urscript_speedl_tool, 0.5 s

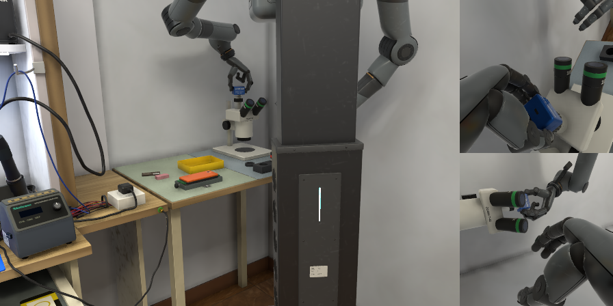R 224 216 1510, 19 38 90, -61 -68 41, 60, tips 16 8 124, 27 85 125, 6 85 125, -13 40 66. L 35 137 1687, -14 99 1, -99 -13 -10, 43, tips 17 -17 123, 26 -77 125, 6 -75 124, -13 -42 57. Base. Camera 1178, -1 24 97, 100 2 0

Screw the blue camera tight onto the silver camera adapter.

speedl(in_tool([0.000, 0.000, 0.000, 0.00, 0.00, 0.00]), a=5) # right
rq_move(95) # right
set_thumb([0.000, 0.000, 0.000]) # right
set_index([0.000, 0.000, 0.000]) # right
set_middle([0.000, 0.000, 0.000]) # right
set_ring([0.000, 0.000, 0.000]) # right
speedl(in_tool([-0.001, 0.001, 0.000, -0.01, -0.16, 1.18]), a=5) # left
rq_move(181) # left
set_thumb([-0.002, -0.002, 0.000]) # left
set_index([0.000, 0.000, 0.000]) # left
set_middle([0.000, 0.000, 0.000]) # left
set_ring([0.000, 0.000, 0.000]) # left
set_base([0.000, 0.000, 0.000])
